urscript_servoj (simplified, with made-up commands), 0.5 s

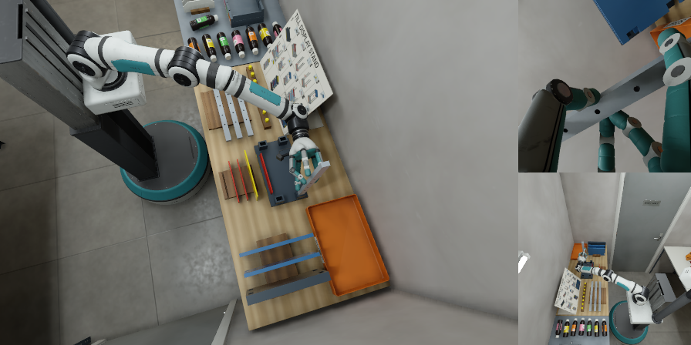R joints 28 77 39 -100 70 28, 682 -599 218, -11 -99 0, 99 -11 0, 17, tips 0 -22 145, 89 -29 146, 6 12 144, -5 12 144, -89 -29 146. Torso joints 669. Base. Camera 426 -776 1026, 11 29 -95, 96 -26 3
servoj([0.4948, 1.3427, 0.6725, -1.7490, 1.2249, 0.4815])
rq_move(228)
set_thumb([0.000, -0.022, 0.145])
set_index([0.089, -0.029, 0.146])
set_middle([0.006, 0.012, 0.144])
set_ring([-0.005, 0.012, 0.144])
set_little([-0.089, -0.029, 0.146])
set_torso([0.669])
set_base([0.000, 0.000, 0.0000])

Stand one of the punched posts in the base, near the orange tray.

servoj([0.4955, 1.3611, 0.6578, -1.7535, 1.2269, 0.4835])
rq_move(252)
set_thumb([0.000, -0.001, 0.133])
set_middle([-0.005, -0.006, 0.130])
set_ring([0.009, -0.005, 0.127])
set_little([-0.089, -0.029, 0.145])
set_base([0.000, 0.000, -0.0001])
